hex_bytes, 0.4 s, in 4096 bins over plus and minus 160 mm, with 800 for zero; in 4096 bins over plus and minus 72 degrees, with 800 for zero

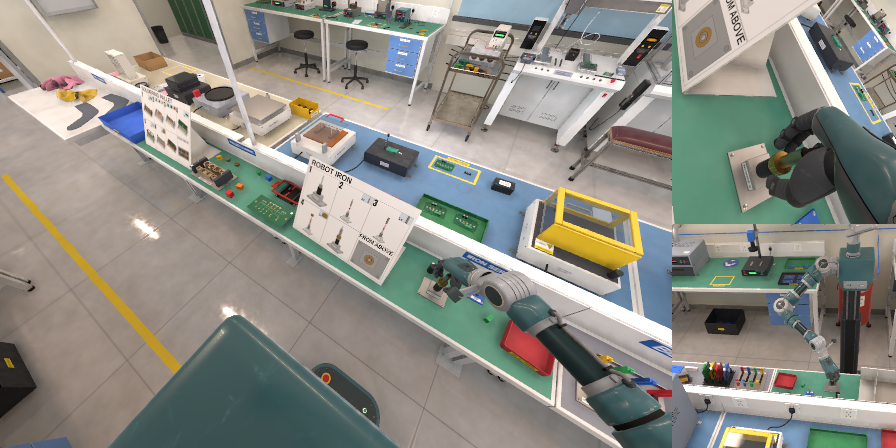R 328 663 270, -1 100 0, -18 0 98, 33, tips 15 23 124, 23 70 125, 7 71 125, -10 40 65, -22 39 59. Base. Camera 756, 0 80 60, 100 0 0

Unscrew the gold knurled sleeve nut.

7EB80D7F67ED806CC9A8B800800800800800800800800800800800800800800800800800800
